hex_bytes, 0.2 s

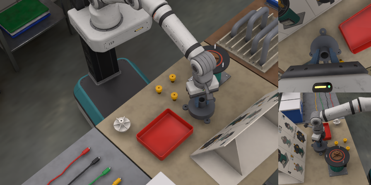R 123 1295 958, 0 100 0, -97 0 -26, 31. Camera 1368, -7 78 62, 100 9 0

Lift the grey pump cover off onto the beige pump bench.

8067FE9067FB7FA856D13
